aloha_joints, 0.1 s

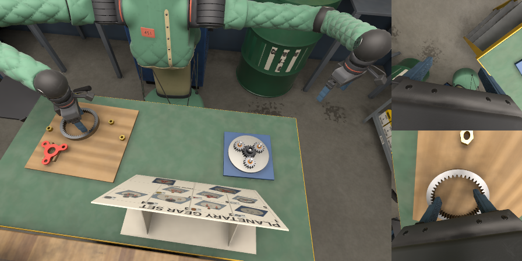R joints 118 58 -113 127 -78 82 -51, 603 -249 33, 0 0 -100, 90 44 -1, 76. L joints 128 99 -104 112 -86 114 -135, 494 704 129, 0 0 -100, 50 -87 0, 110. Torso joints 480. Camera 1044 203 746, -50 -1 -86, -4 100 2
[2.231, 1.722, -1.807, 1.953, -1.501, 1.991, -2.359, 1.00, 2.061, 1.014, -1.981, 2.215, -1.362, 1.433, -0.895, 0.69, 0.480]

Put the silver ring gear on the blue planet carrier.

[2.231, 1.722, -1.807, 1.954, -1.501, 1.992, -2.359, 1.00, 2.049, 1.015, -1.985, 2.218, -1.376, 1.425, -0.892, 0.69, 0.480]
